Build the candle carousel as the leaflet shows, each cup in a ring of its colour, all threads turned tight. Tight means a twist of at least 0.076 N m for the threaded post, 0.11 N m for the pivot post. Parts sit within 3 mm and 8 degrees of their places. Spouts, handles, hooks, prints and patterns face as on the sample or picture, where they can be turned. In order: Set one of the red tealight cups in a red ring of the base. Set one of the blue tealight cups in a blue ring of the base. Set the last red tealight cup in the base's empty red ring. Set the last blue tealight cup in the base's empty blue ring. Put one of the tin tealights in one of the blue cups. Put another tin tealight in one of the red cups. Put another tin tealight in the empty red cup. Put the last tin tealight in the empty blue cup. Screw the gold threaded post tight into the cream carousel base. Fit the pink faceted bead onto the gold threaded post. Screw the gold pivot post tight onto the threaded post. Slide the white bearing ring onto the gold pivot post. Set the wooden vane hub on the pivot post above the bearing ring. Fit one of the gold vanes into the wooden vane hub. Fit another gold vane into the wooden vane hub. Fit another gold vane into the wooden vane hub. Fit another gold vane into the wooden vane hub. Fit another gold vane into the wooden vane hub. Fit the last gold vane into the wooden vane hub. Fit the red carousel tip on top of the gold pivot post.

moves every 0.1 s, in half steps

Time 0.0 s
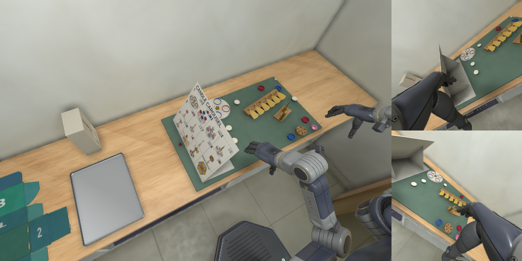C558 R658666363500600500451500587096t515488623i521606624m504606625r487607622l472604602e715667305 L572675326500600500549500413096t515512623i521394624m504394625r487393622l472396602e618676259

R499498496 L499498496
L490492490502502499500
L474480479503504498500
R499498498 L453464468503506498500
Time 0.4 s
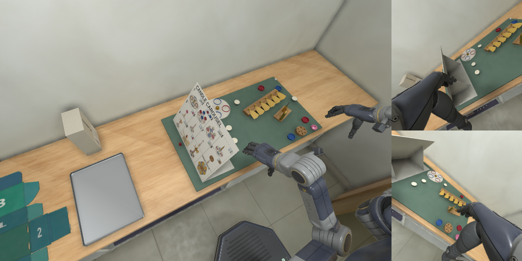C558 R658666363500600500451500587096t515488623i521606624m504606625r487607622l472604602e715667305 L568672323501600501548500412096t515512623i521394624m504394625r487393622l472396602e617674260

L433454460505510496500e491448532
L417452462505510496500e492420533
L410456467505510496500e482410539
L405460476505510496500e463412548
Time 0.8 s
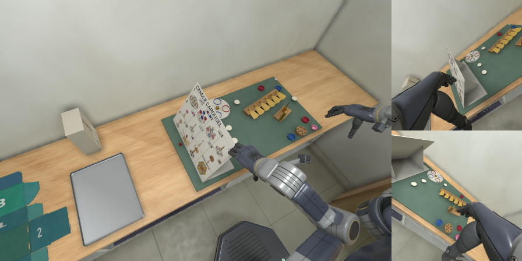C558 R658666363500600500451500587096t515488623i521606624m504606625r487607622l472604602e714667305 L550662316504600505541503409096t515512623i521394624m504394625r487393622l472396602e614659267

L399464486505512496500e429434568
L397470492506514495500e403464580
L394476499506514495500e386472575
L394478505505514494500e380470563
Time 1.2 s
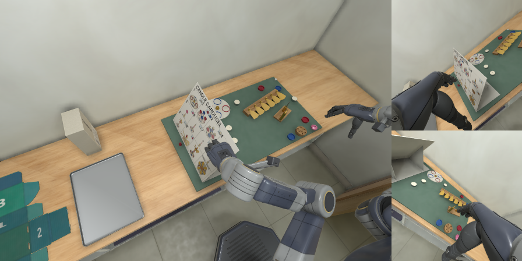C558 R657666363500600500451500587096t515488623i521606624m504606625r487607622l472604602e714667305 L527656316509599508531505405096t515512623i521394624m504394625r487393622l472396602e594647283

L395480506505512494500
L395482506506510495500
L396482508506508495500
L396484508505508496500e401454504
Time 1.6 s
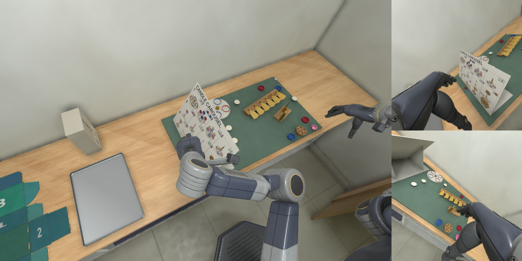C558 R658666363500600500451500587096t515488623i521606624m504606625r487607622l472604602e715667305 L504652319514598510524507403096t515512623i521394624m504394625r487393622l472396602e569639291

L394484509505508496500e399456496
L397482510505508496500e394466489
L402484509505508496500e397476482
L418486507505506496500
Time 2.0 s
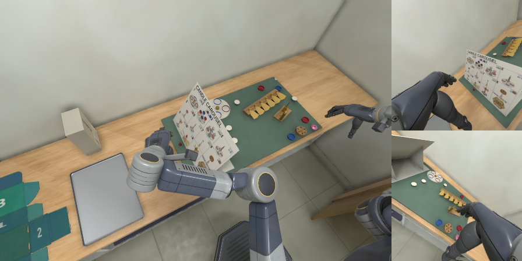C558 R657666363500600500451500587096t515488623i521606624m504606625r487607622l472604602e715667305 L482648321518598512517509402096t515512623i521394624m504394625r487393622l472396602e546630288

L440490503503504498500
L466494501503502500500
hold
hold
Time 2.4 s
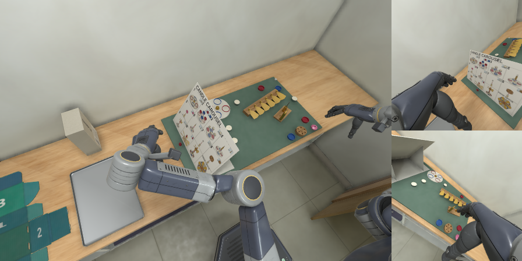C558 R658666363500600500451500587096t515488623i521606624m504606625r487607622l472604602e715667305 L476647322519597513515510402096t515512623i521394624m504394625r487393622l472396602e536629286

hold
hold
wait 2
L498500494
hold
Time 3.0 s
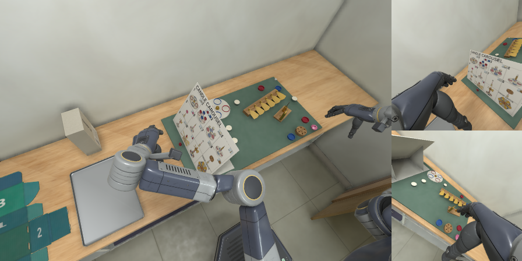C558 R658666363500600500451500587096t515488623i521606624m504606625r487607622l472604602e715667305 L476647322519597513515510402096t515512623i521394624m504394625r487393622l472396602e537629286

hold
hold
B502497502
B507489509
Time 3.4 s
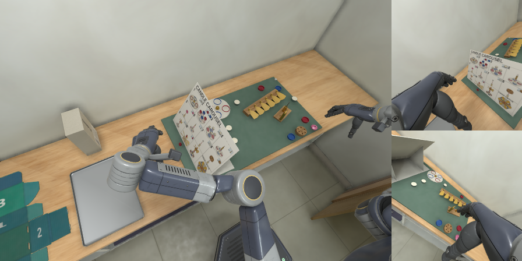C558 R657665364500600500450500587096t515488623i521606624m504606625r487607622l472604602e715667305 L476647321519597513516510402096t515512623i521394624m504394625r487393622l472396602e537629286

B514479517
B521469525
B526461532
B531455537
